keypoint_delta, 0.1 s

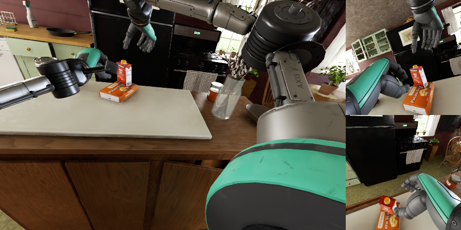R -137 117 611, -46 83 32, 54 -2 84, 60, tips 15 9 125, 21 84 126, 4 84 125, -12 85 122, -28 87 109. L -202 194 497, 14 66 74, 29 69 -67, 14, tips 15 -32 125, 21 -61 125, 4 -61 125, -12 -62 122, -27 -64 109. Camera 353, 9 57 82, 99 -16 0

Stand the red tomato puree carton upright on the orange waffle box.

done
